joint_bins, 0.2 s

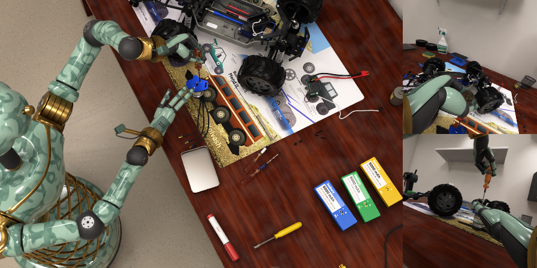R joints 87 -23 89 60 74 14 -131, 333 321 774, -21 70 -69, 58 65 48, 25, tips 46 87 63, 22 120 81, 4 129 85. L joints 149 74 77 103 -116 -98 126, 417 396 962, 82 -12 -55, -4 -99 16, 0, tips 13 -35 103, 15 -41 103, 6 -39 51. Torso joints 421. Camera 682 -334 2443, -13 34 -93, 95 31 -2

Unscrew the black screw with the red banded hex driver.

128 128 128 128 128 128 128 73 128 128 128 128 128 128 128 128 128 126 113 121 127 118 109 158 0 128 128 128 128 128 128 128 128 128 128
